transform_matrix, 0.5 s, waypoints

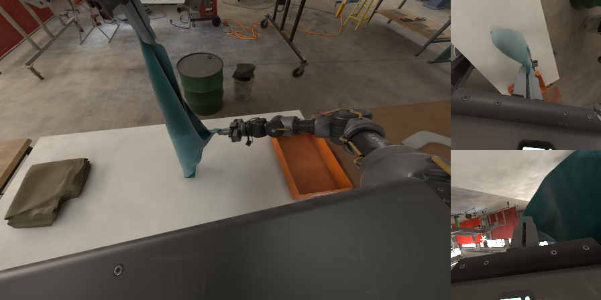R 606 -92 165, 42 79 -45, -88 47 -1, 3. L 521 69 638, 23 -14 -96, 71 -65 27, 3. Base. Head -12 58. Camera 118 -15 777, 52 -11 -85, -21 -98 0
right matrix: -0.205 -0.884 0.419 0.606 -0.406 0.467 0.786 -0.092 -0.891 -0.009 -0.455 0.165; gripper: 0.003
left matrix: 0.660 0.715 0.233 0.521 0.750 -0.647 -0.137 0.069 0.053 0.265 -0.963 0.638; gripper: 0.003
base: 0.000 0.000 0.000
head: -0.209 1.011

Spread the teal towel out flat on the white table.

right matrix: -0.203 -0.901 0.384 0.617 -0.478 0.434 0.764 -0.127 -0.855 -0.028 -0.518 0.194; gripper: 0.000
left matrix: 0.859 0.442 0.259 0.528 0.481 -0.869 -0.113 0.094 0.175 0.222 -0.959 0.626; gripper: 0.000
head: -0.207 1.011
